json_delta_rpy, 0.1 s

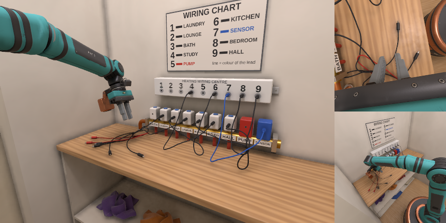R 722 44 143, -14 -39 -91, -99 11 10, 22. Camera 80 -456 366, 88 41 -25, 42 -91 -2

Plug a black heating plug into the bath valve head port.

{"arm": {"position": {"x": -7.8, "y": 9.0, "z": -2.1}, "rotation": {"roll": 0.0, "pitch": -0.8, "yaw": -9.0}}}
